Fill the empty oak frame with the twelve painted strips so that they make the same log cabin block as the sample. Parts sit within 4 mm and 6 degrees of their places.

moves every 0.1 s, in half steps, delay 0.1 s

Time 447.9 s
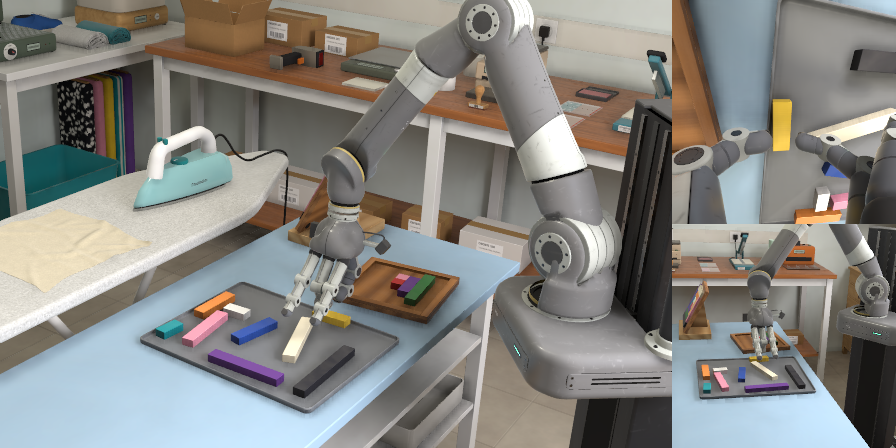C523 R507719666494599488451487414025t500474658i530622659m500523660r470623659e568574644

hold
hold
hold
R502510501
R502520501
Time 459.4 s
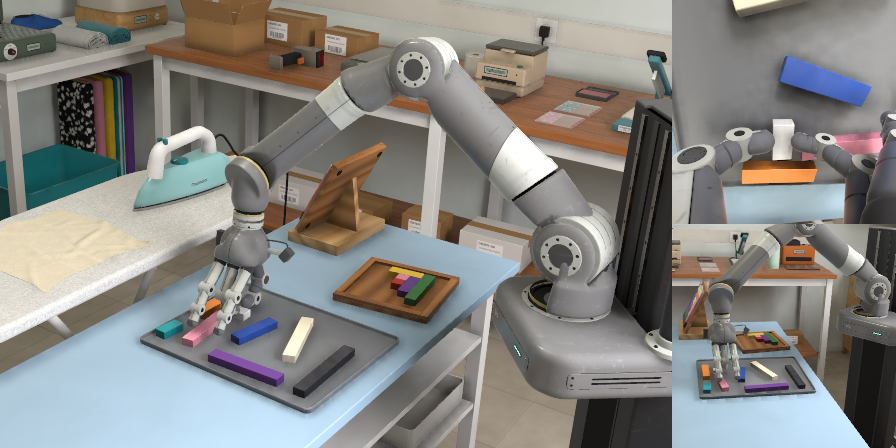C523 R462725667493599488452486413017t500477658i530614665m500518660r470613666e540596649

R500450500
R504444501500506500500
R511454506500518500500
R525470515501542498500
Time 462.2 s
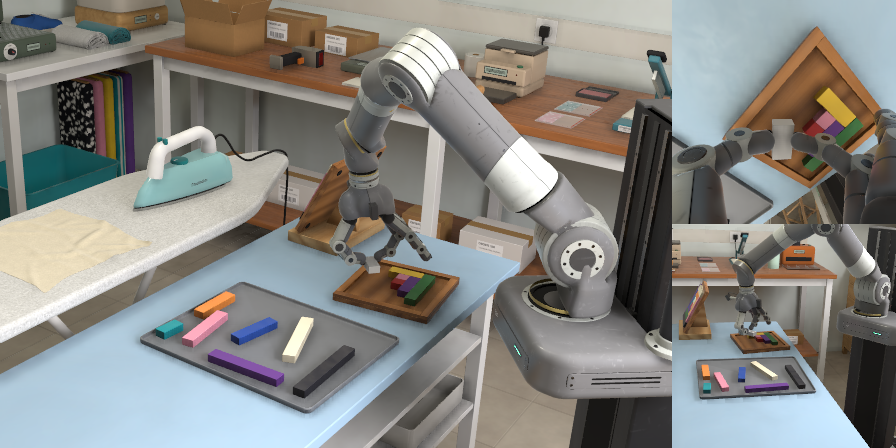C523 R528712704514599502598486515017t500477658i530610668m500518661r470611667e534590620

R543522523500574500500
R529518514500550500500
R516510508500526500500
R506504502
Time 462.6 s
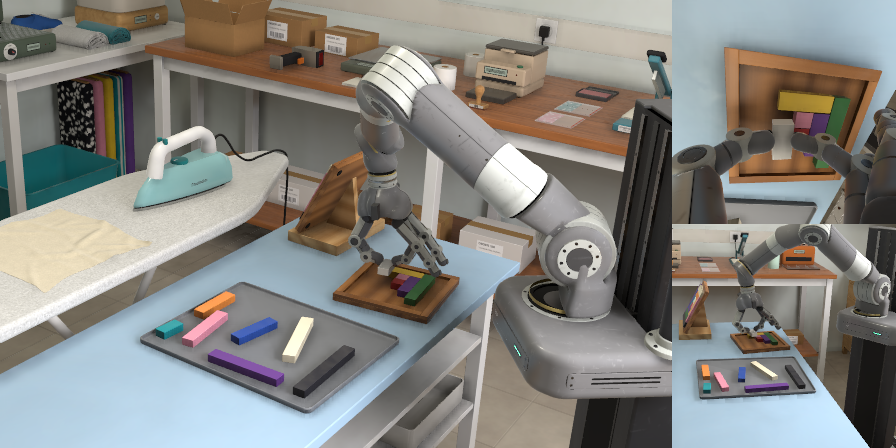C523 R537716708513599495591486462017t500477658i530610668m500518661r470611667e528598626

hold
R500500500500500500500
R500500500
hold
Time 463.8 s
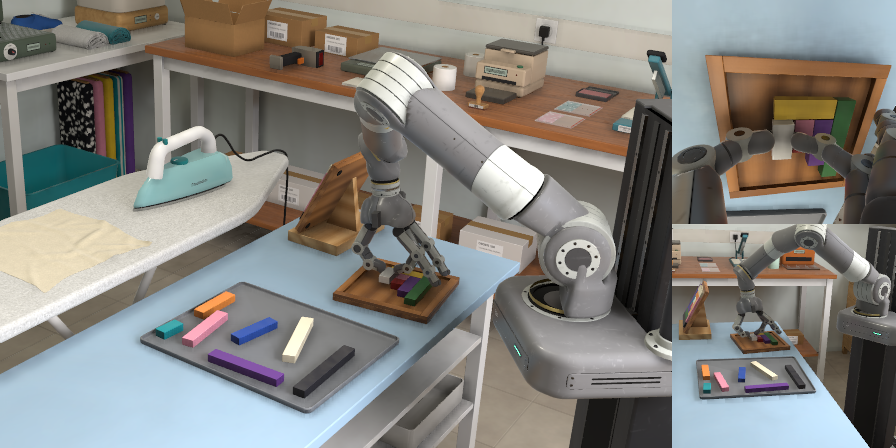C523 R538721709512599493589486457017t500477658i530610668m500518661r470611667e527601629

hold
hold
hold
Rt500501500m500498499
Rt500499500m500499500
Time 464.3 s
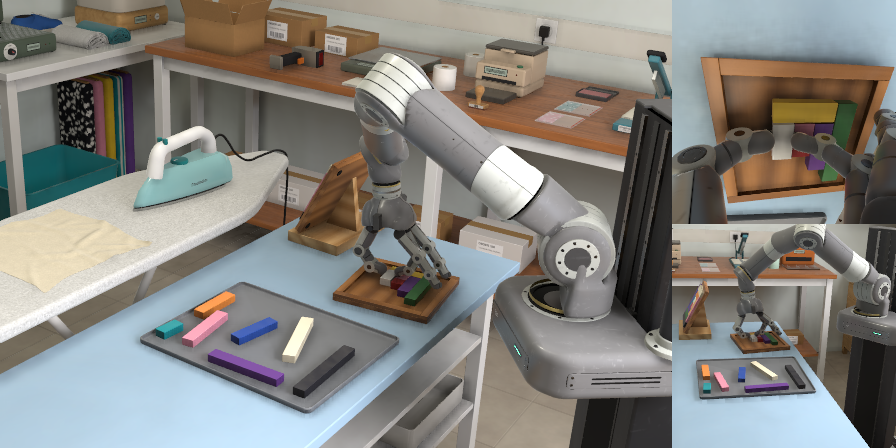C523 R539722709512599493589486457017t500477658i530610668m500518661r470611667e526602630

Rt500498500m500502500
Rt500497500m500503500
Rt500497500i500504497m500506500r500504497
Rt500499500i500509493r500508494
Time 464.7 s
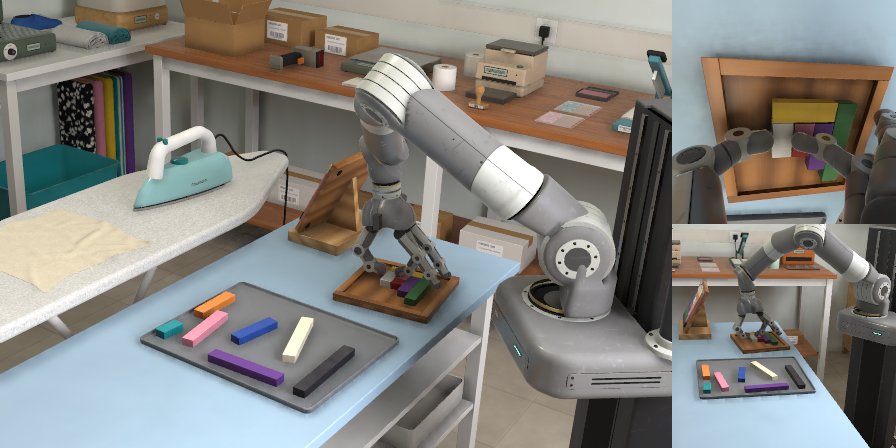C523 R539722709512599493589486457020t500476658i530610668m500519661r470611667e526602630

Ri500511492r500510492
Ri500509493r500509493
Ri500506495
Rr500504497
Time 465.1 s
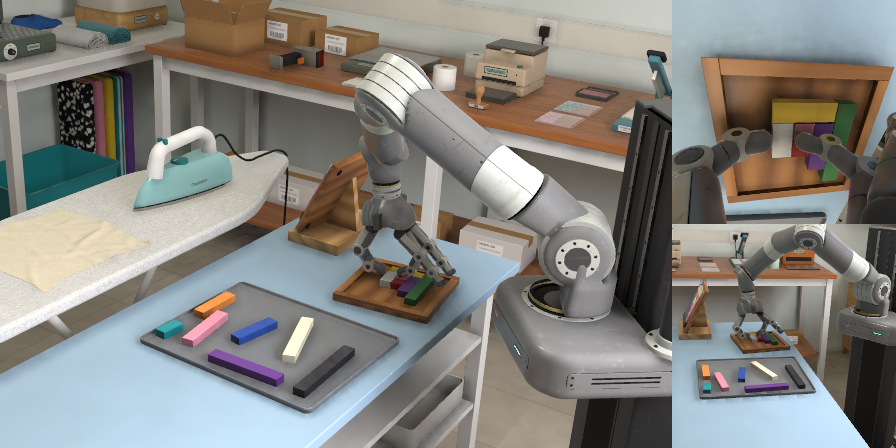C523 R539722709512599493589486457025t500475658i530621660m500523661r470621660e526602630

Ri500502498
R500498500
R500490500
R498478499503500499500
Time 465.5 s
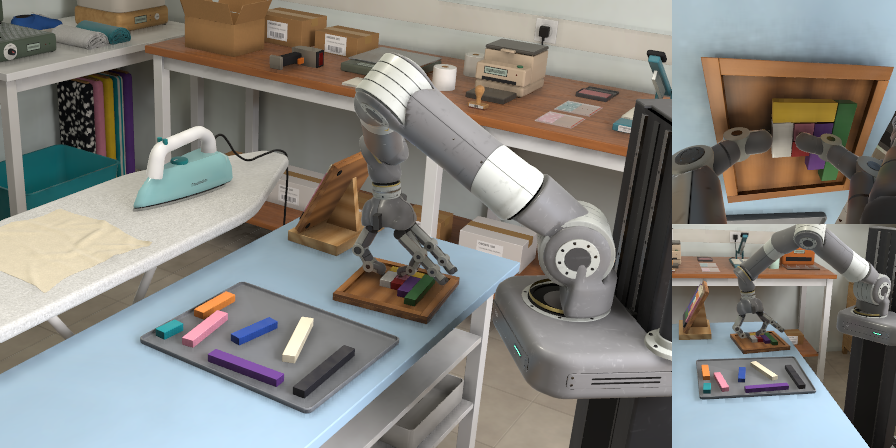C523 R539722709512599493589486457025t500475658i530624657m500523661r470625657e527602630

R487472494
R468472481500502500500
R440478465500504500500
R409486451501506498500
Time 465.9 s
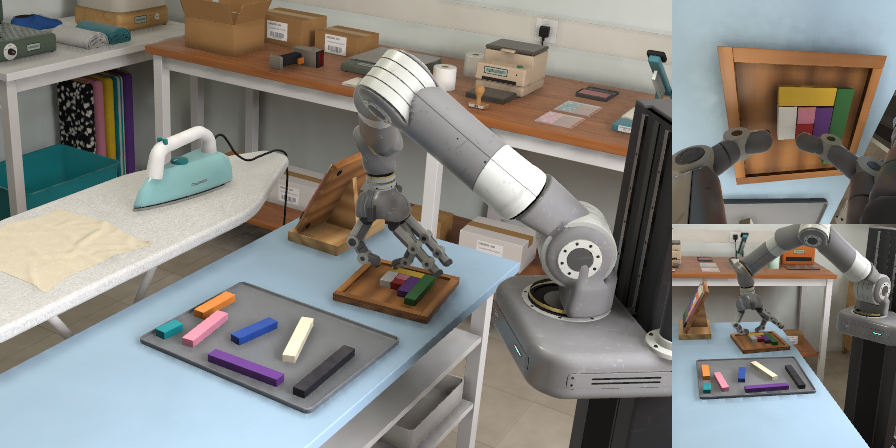C523 R534716706512599494589486456025t500475658i530624657m500523661r470625657e527599625

R390492438501506498500
R382498435500506500500
R382500435499506502500
R383500434497506501500
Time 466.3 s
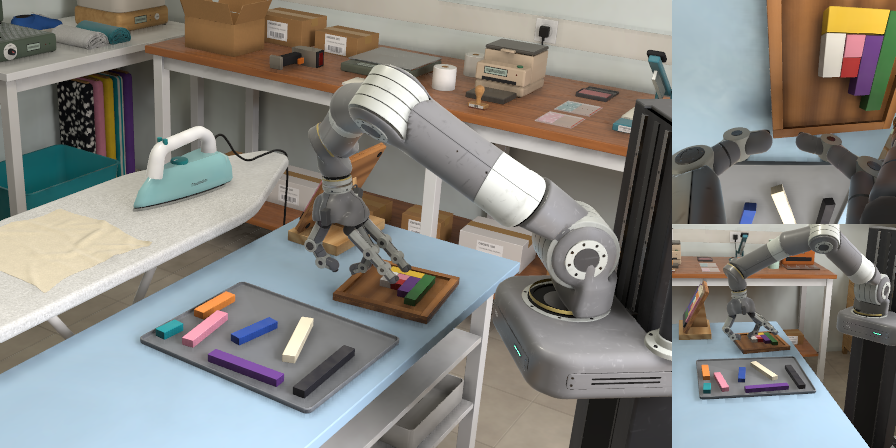C523 R510714693512599494586486452025t500475658i530624657m500523661r470625657e523602612

R383500434498508499500
R384502436500508500500
R384502436499506502500
R382500435499506502500
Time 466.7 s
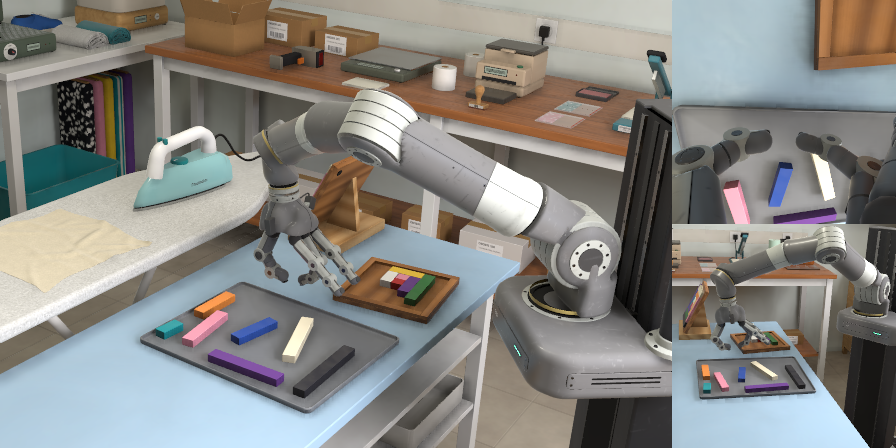C523 R484714678513599493583485447025t500475658i530624657m500523661r470625657e519609602

R382500435499506502500
R382502435499506502500
R384502436499506502500
R382504435499506504500
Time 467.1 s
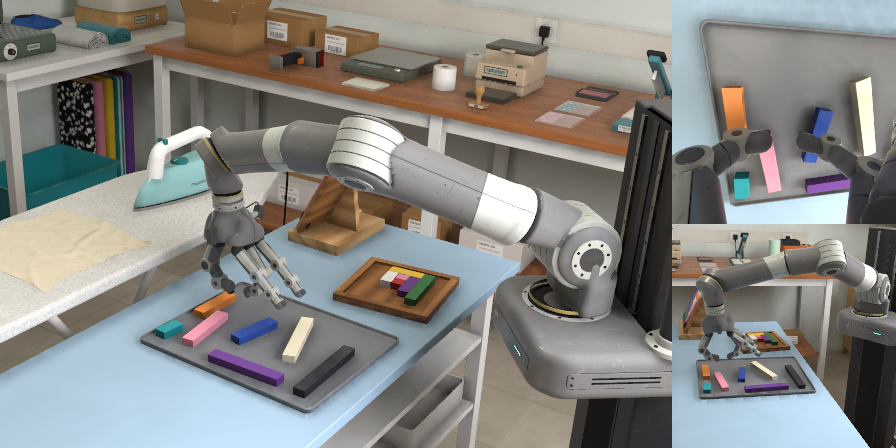C523 R458714664513599492580485442025t500475658i530624657m500523661r470625657e515618599

R387512439499506504500
R396520444499506502500
R419520458499504502500
R451514477499502504500
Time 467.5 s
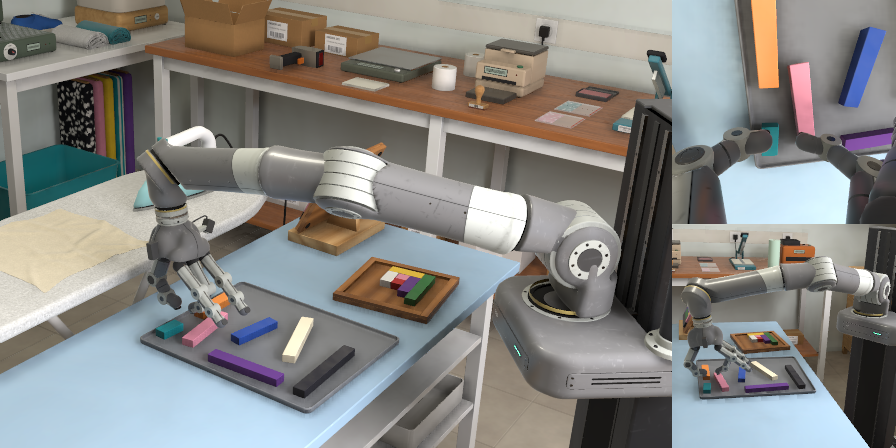C523 R435717650513599492578485439025t500475658i530624657m500523661r470625657e510632603

R477506492
hold
R499498502
hold
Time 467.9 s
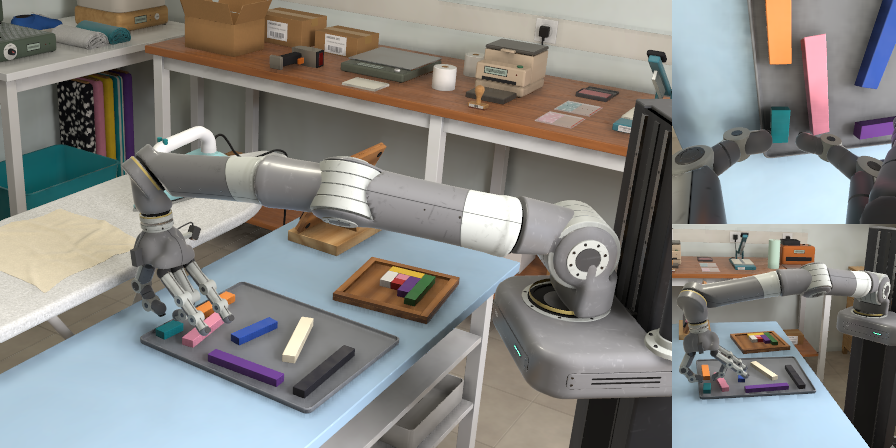C523 R430719648512599491577486438025t500475658i530624657m500523661r470625657e508638607

hold
hold
R500512500500502500500
R500522500500504500500
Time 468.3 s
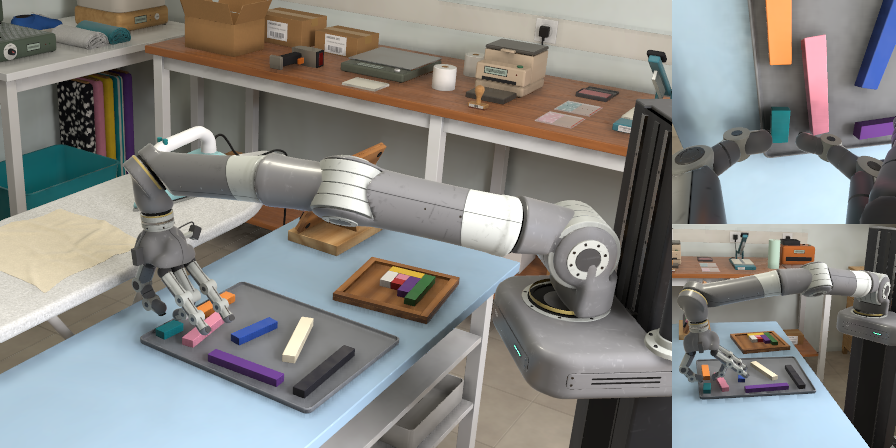C523 R430719648511599491578486438025t500475658i530624657m500523661r470625657e508637606

R500528500
R500524500502502501500
R500518500
R500510500
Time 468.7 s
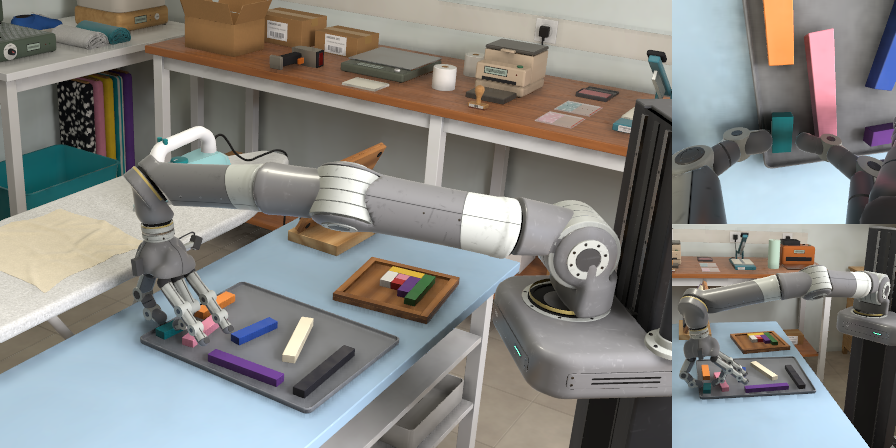C523 R430724648511599492576486437025t500475658i530624657m500523661r470625657e508640606

hold
R500502500
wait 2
Rt500503500m500495499
Rt500504500m500494499
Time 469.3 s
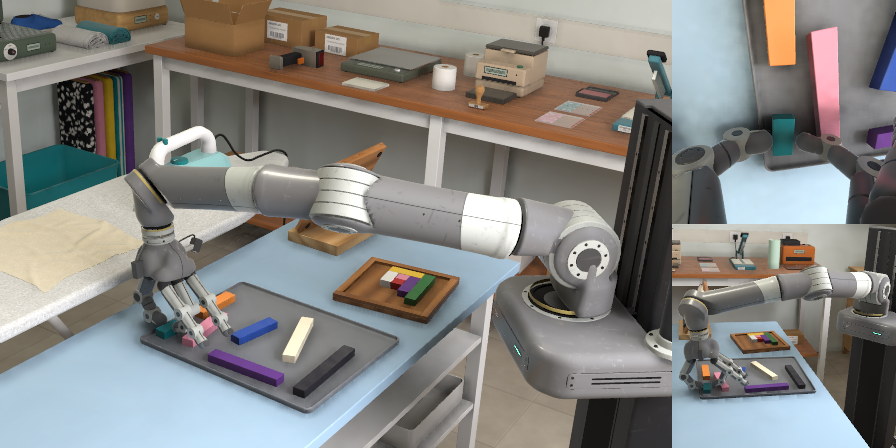C523 R430725648510599492576487437025t500475658i530624657m500523661r470625657e508640606

Rt500504500
Rt500503500m500495500
Rt500499500m500498499r500499501
Rt500500499i500495505m500497498r500495504
Ri500493506r500494505
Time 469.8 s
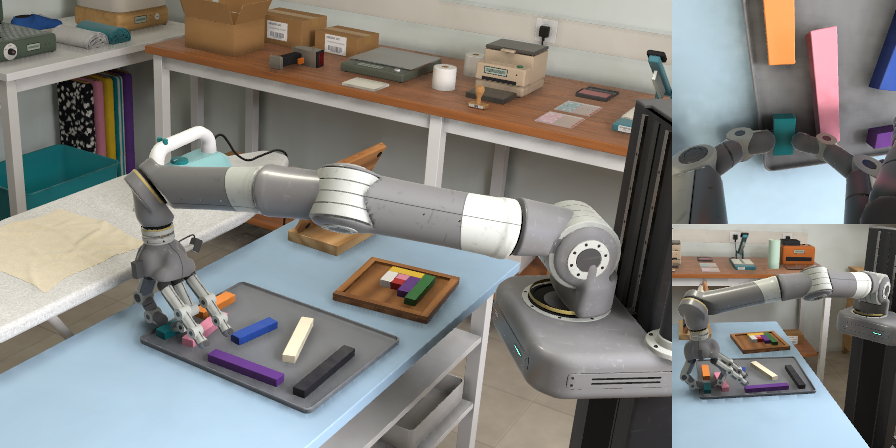C523 R430725648511599492576487437018t500478658i530624657m500519660r470624657e508640606

Rt500502499i500493506m500497499r500493505
Ri500496503r500493506
Ri500501499r500493505
hold
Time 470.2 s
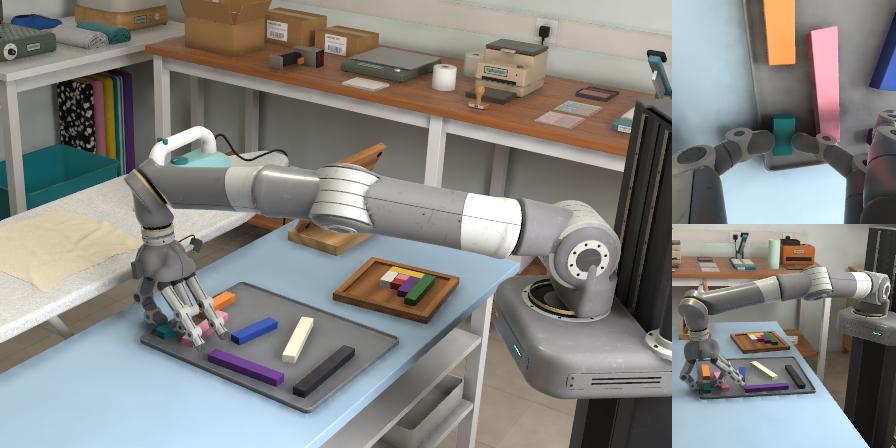C523 R430725648511599492576487437018t500478657i530614666m500518660r470616664e508640606

R500496500r500499501
R500474500r500498501
R502450501498500499500
R509444503498496499500i500503498r500500499
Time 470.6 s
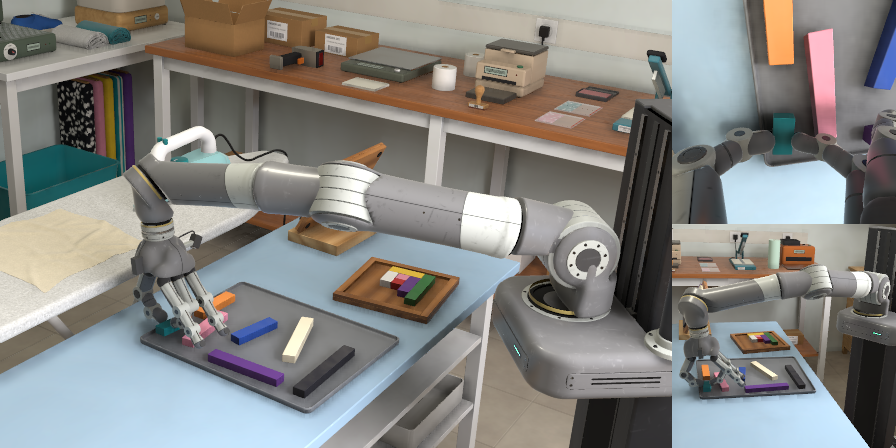C523 R430721648511599492576486437017t500478657i530613666m500518660r470612667e508639606

R523454512500488500500r500499500
R552468526500472500500
R586478539500458500500
R608490549500450500500
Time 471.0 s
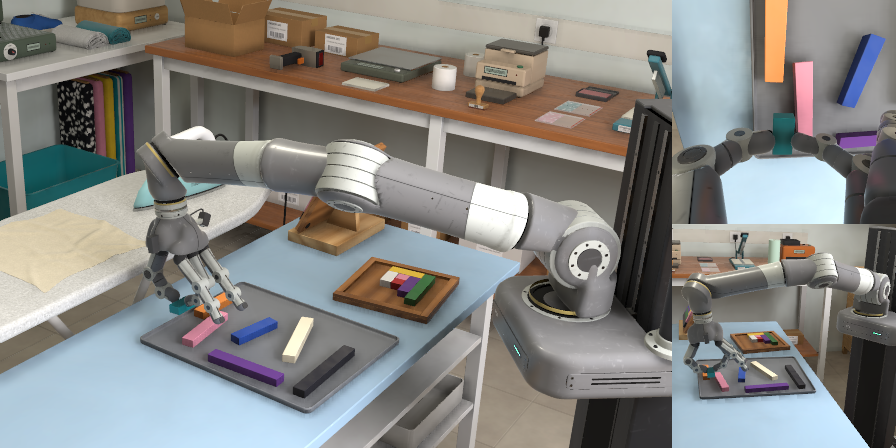C523 R439713652511599493585487449017t500478657i530616665m500518660r470610667e510629603

R618496552501444498500
R621500553501440496500
R623500556501440496500
R623498556501440498500
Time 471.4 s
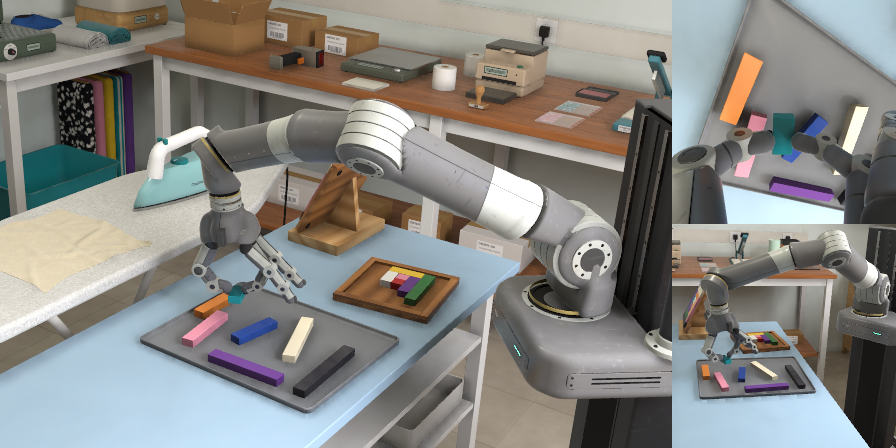C523 R464712663513599498599487490017t500478657i530616664m500518660r470610668e518612597

R620498557501440498500
R622500558501442498500
R622500558503442499500
R621498555503442499500
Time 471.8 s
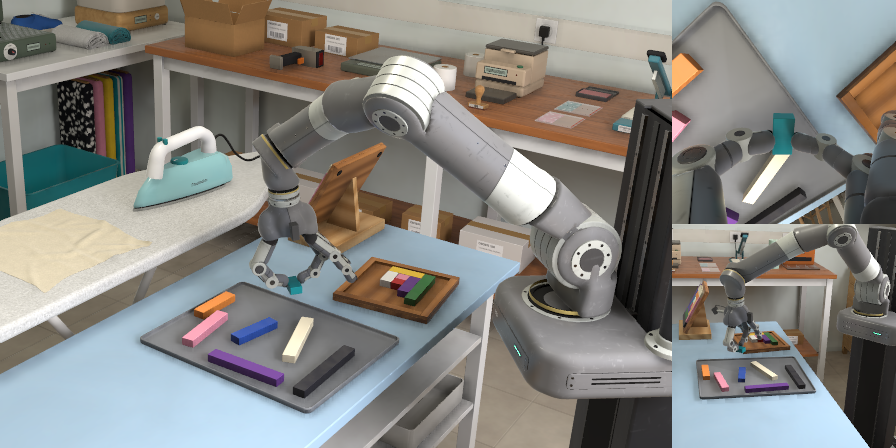C523 R491712676512599504593487534017t500478657i530616664m500518660r470610668e528596601

R621498555501442498500
R620502557501442498500
R620506557501442498500
R612514550501446498500
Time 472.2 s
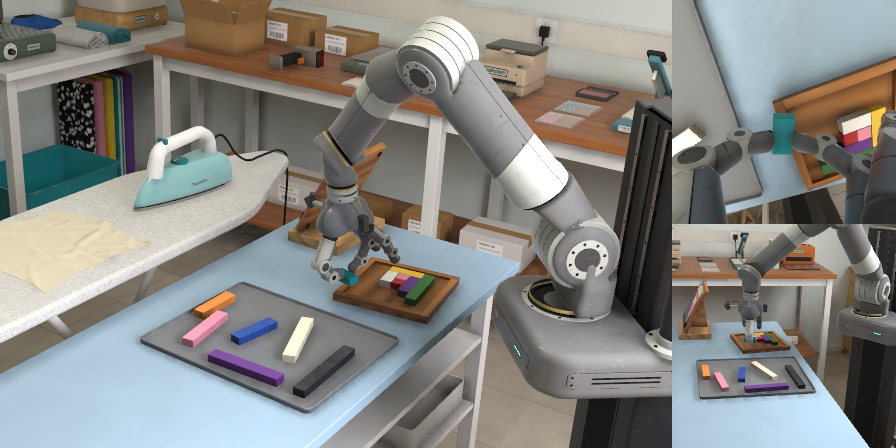C523 R517713688509599509569487571017t500478657i530616664m500518660r470610668e540583610

R597520543503452499500
R566518530502468501500
R535510516500484500500
R513504506
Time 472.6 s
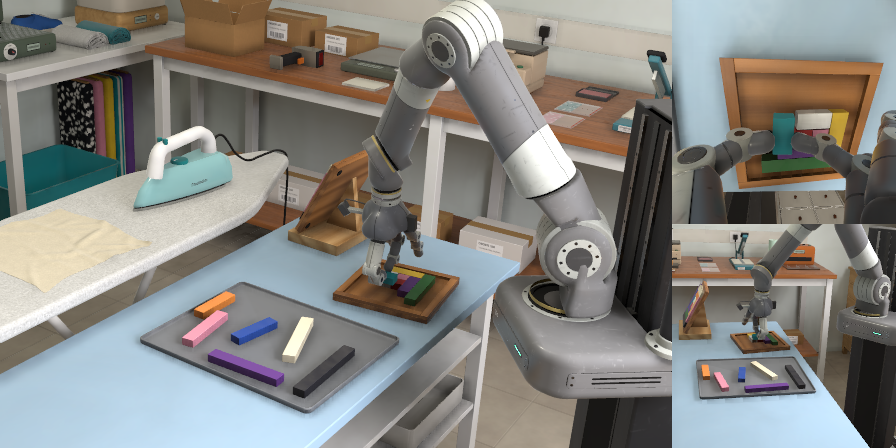C523 R535716696505599512544487589017t500478657i530616664m500518660r470610668e551576622

hold
hold
hold
R500504500
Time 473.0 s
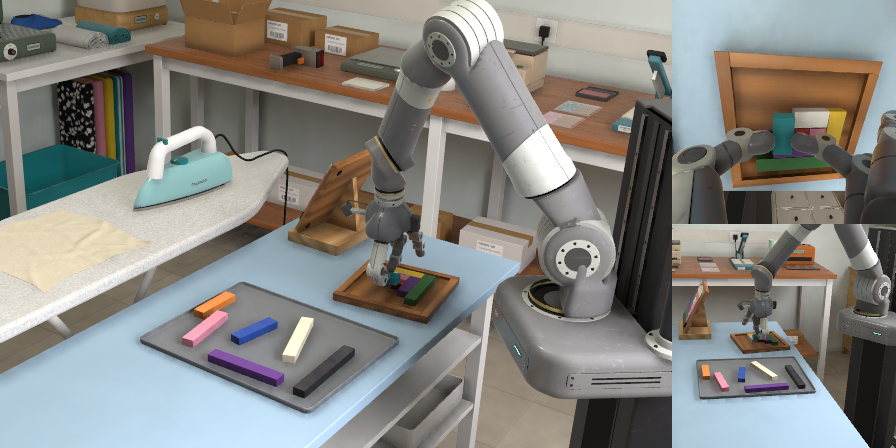C523 R536717697506599512543486589017t500478657i530616664m500518660r470610668e551576623

R500508500
R500512500
R500512500
R502514501
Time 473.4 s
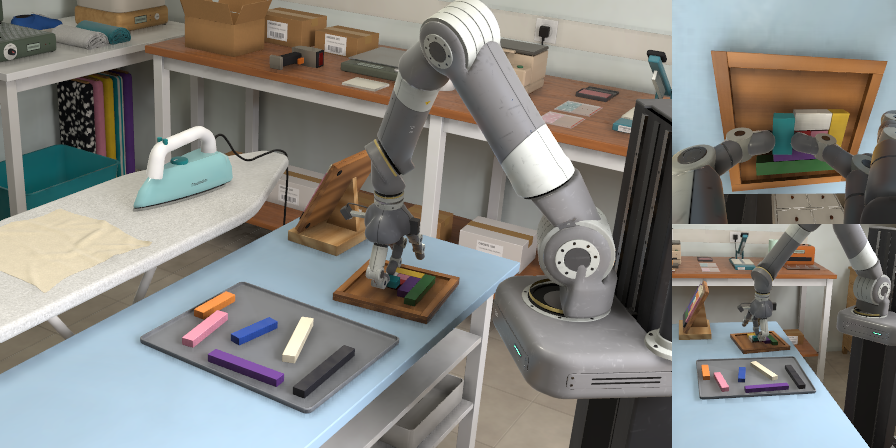C523 R536719697506599512543486589017t500478657i530616664m500518660r470610668e550577624

R504514501
R504512501
R504508501
R502504501
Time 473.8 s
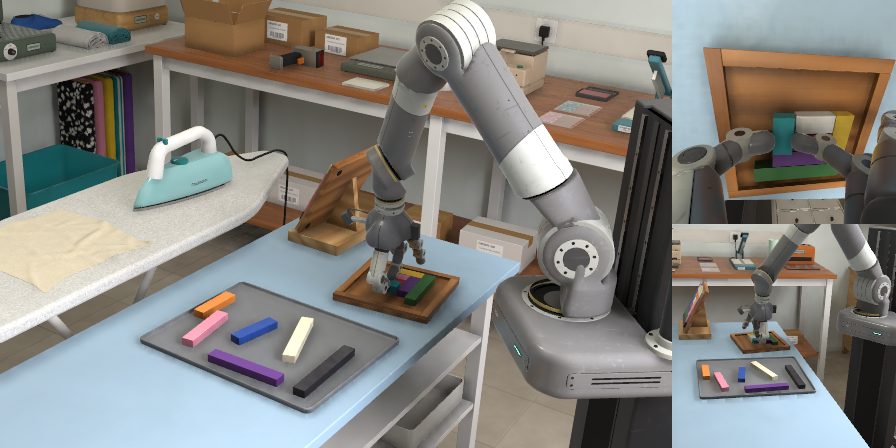C523 R537721697506599512543486589017t500478657i530616664m500518660r470610668e549578626

hold
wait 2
R500500500500498500500t500501500m500499500
Rt500499500m500501500
Rt500497500m500502500
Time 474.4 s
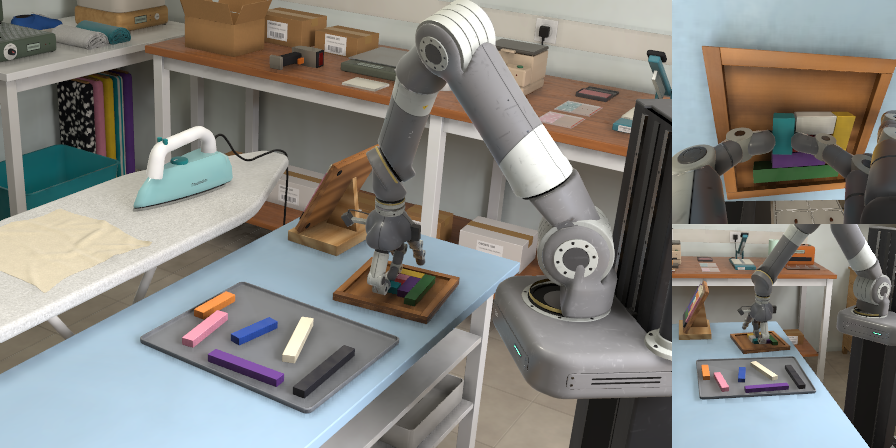C523 R537722697506599512542486590017t500478657i530616664m500518660r470610668e549578626

Rt500496500m500504500
Rt500498500i500503497m500504500r500505497
Rt500499500i500506495r500509494
Ri500507494m500502500r500510493
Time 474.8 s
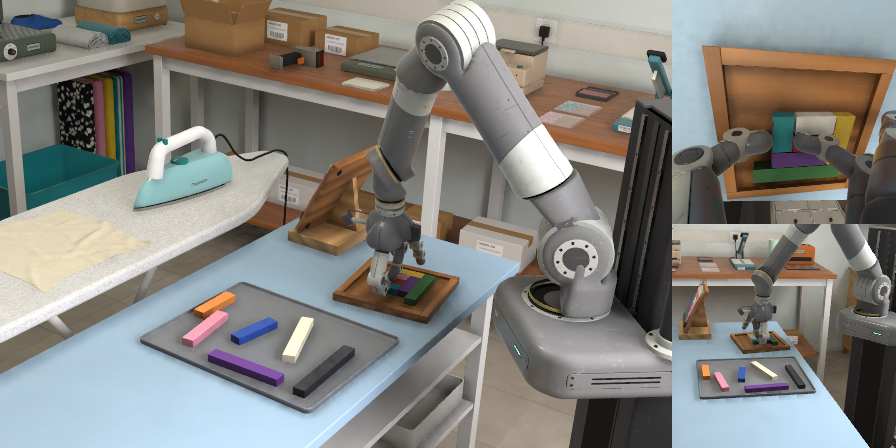C523 R537722697506599512542486590023t500475658i530617663m500522660r470612666e549578626

Rr500509493
Ri500502498r500506495
Ri500503497
R500498500r500502498
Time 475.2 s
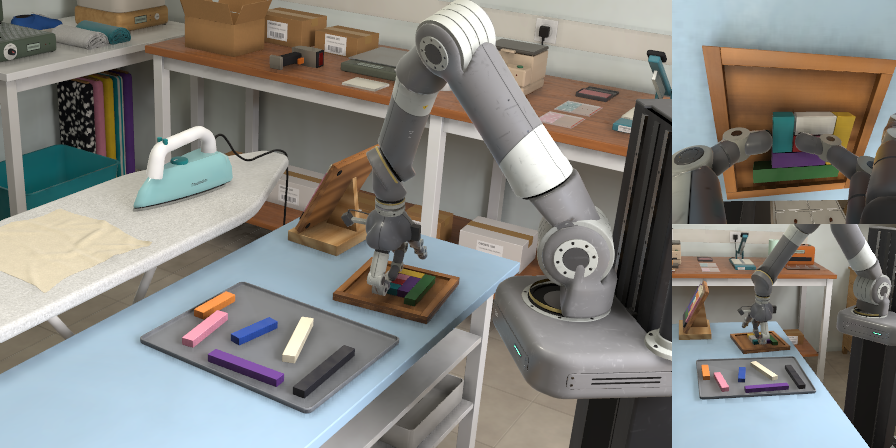C523 R537722697506599512542486590025t500475657i530622660m500523660r470623659e549578626

R500496500i500504496
R500484500r500501499
R495474496500498500500i500504496
R478472484500490500500i500503497
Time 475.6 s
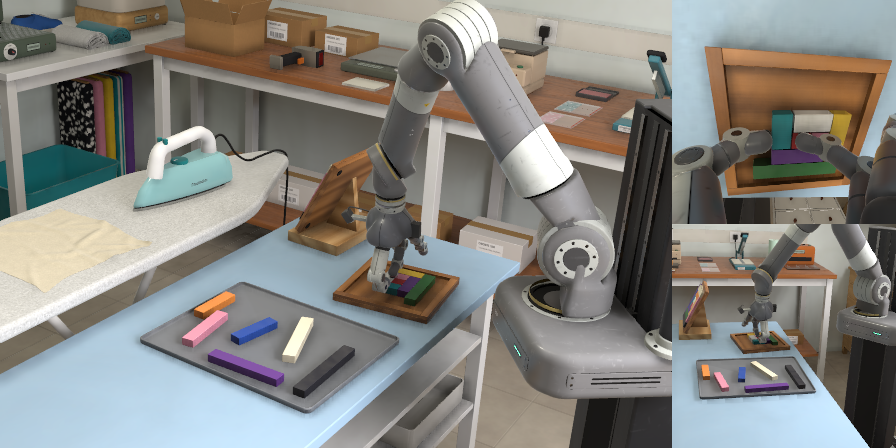C523 R537719697506599512542486590025t500475657i530622660m500523660r470624657e550578625

R457476471501478498500
R427482448501460498500
R403490430500448500500
R391496423500442500500i500503497
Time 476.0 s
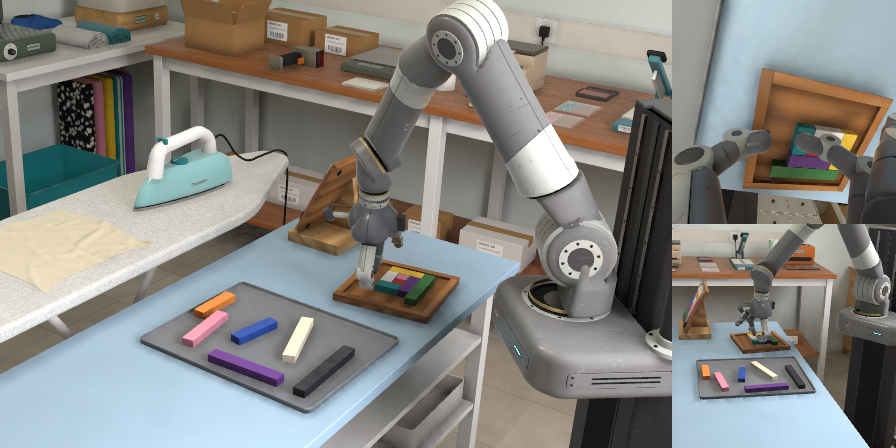C523 R524715688503599514521486597025t500475657i530621660m500523660r470624657e552575619

R389498423500440500500
R389500421500440500500
R390500419497440501500i500503497
R387504420497440501500
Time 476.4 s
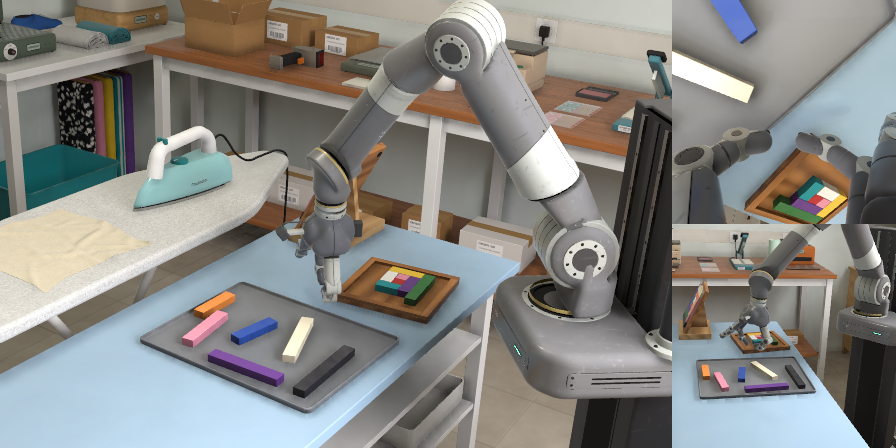C523 R500714671497599514475486596025t500475657i530620661m500523660r470624657e551575612

R389508423499442502500i500503497
R398514428499444502500i500503497
R410518436499452502500i500503497
R440516459499468502500i500503497
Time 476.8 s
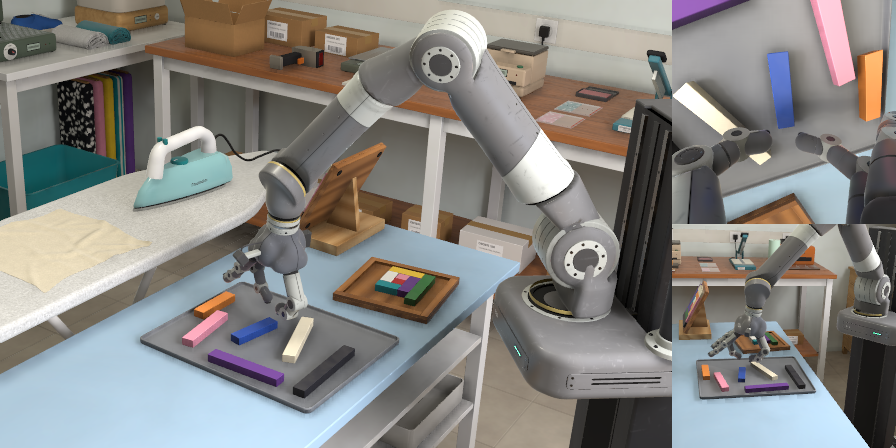C523 R476717654492599511437486576025t500475657i530618663m500523660r470624657e544579610

R468512477499484502500
R488504492497494501500
hold
R501500503499500502500
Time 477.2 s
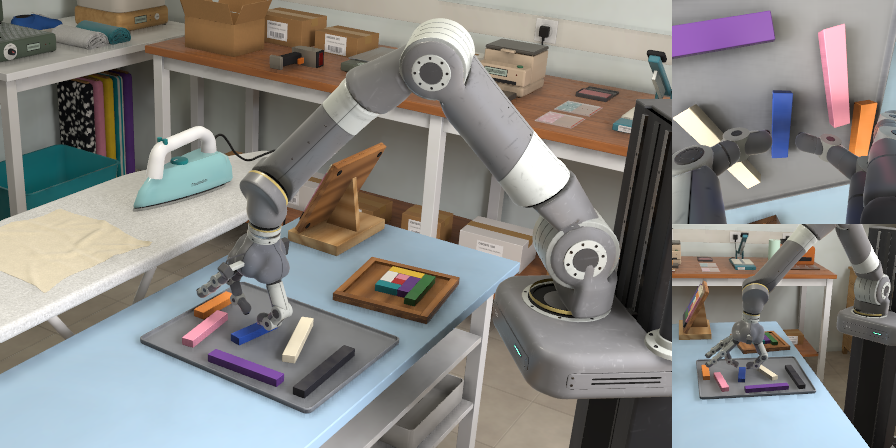C523 R470719649491599510428487568025t500475657i530616665m500523660r470624657e540583609

hold
hold
R501512503
R501522503
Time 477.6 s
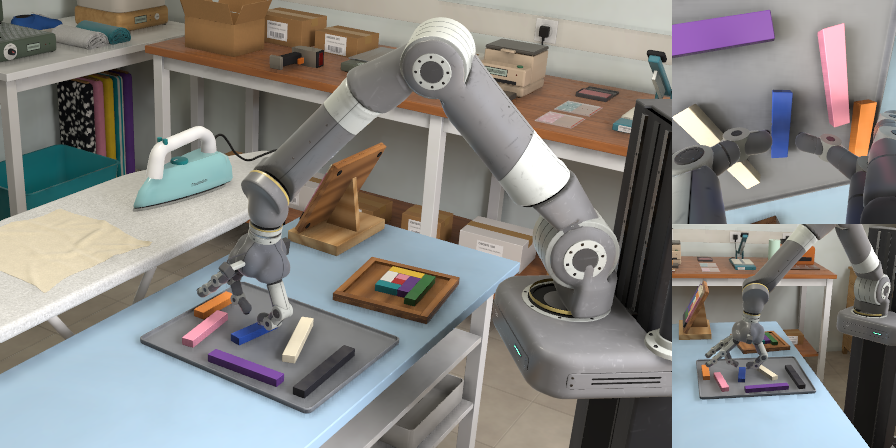C523 R470719650490599510428486568025t500475657i530616665m500523660r470624657e541583610

R501526503
R501522503
R501516503
R500510500
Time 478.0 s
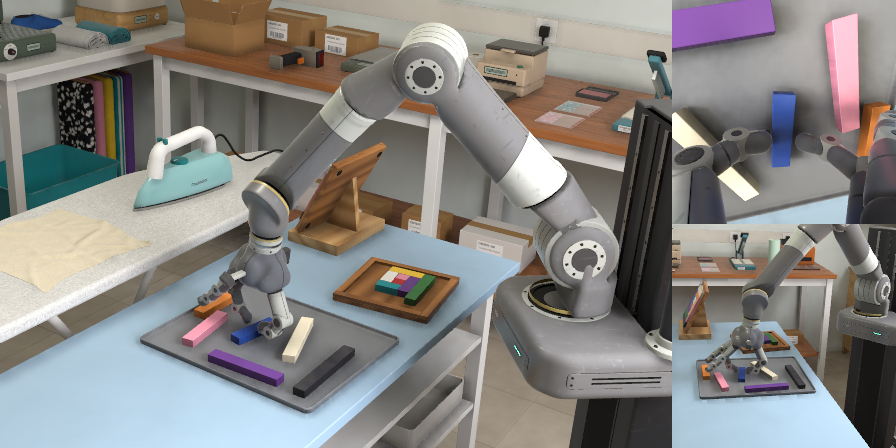C523 R470724650490599510428486568025t500475657i530616665m500523660r470624657e538585611

hold
R500500500
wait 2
Rt500505500i500509492m500495500
hold
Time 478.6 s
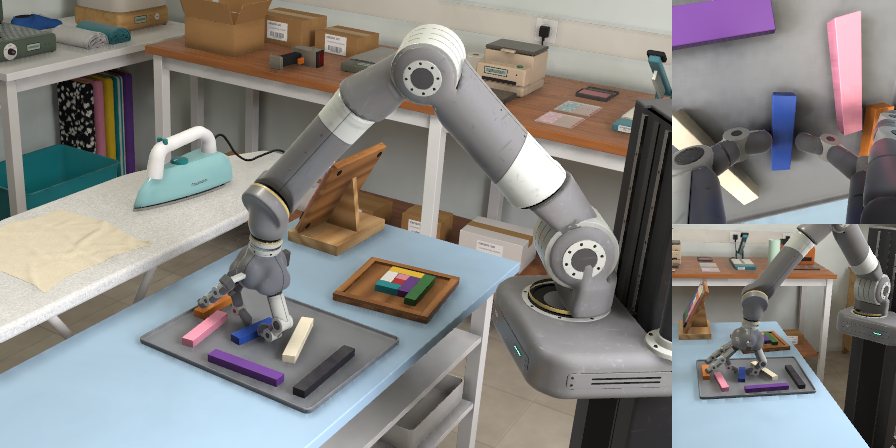C523 R470725650490599510428486568025t500475657i530616665m500523660r470624657e537586611

Rm500495500
Rt500503500m500495500
Rt500499500i500504496m500498499r500500501
Rt500500499i500501499m500497498r500495504
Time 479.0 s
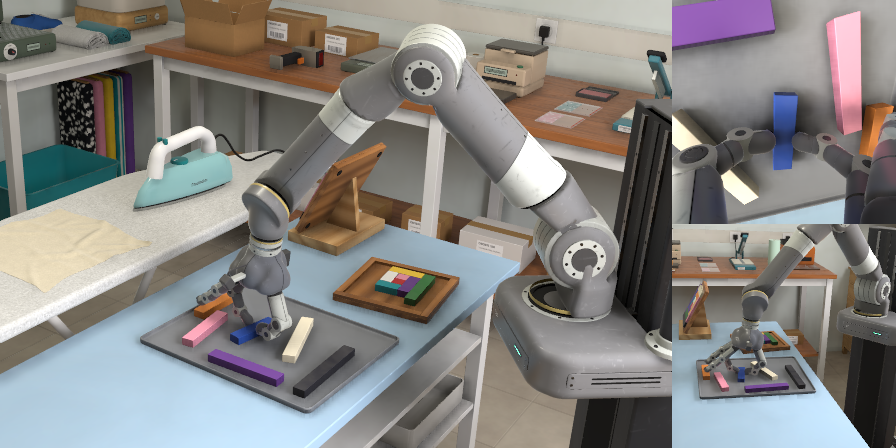C523 R470725650490599510428486568017t500478658i530620661m500519661r470624657e538585611

Ri500499500r500493506
Rt500502499i500499500m500496498r500492506
Rr500493505
Ri500502498r500494505
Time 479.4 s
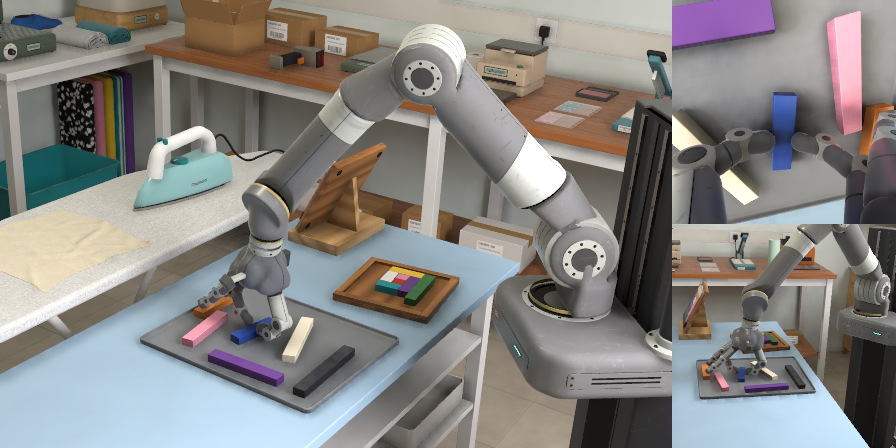C523 R470725650490599510428486568017t500478657i530614666m500518660r470617663e537585611

hold
R500486500i500504497r500496503
R500462500
R505446504500504500500
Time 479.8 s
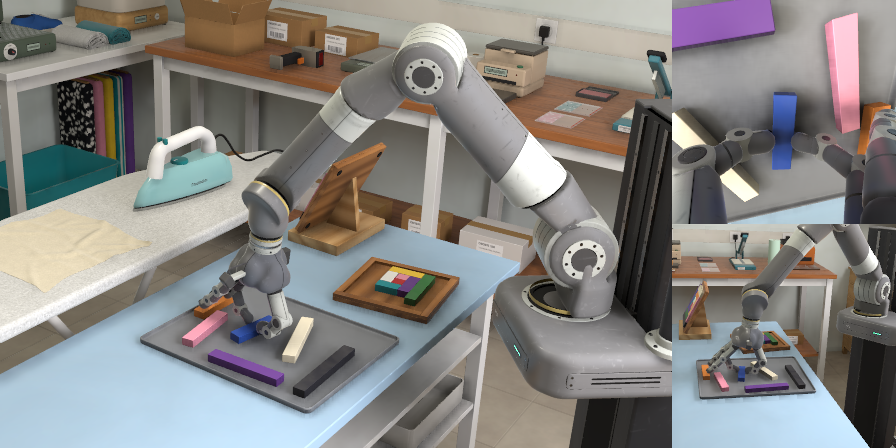C523 R470723650490599510428486568017t500478658i530612667m500518660r470611667e538585611

R514448509500508500500
R535462522500520500500
R566476543500538500500
R594486561500552500500
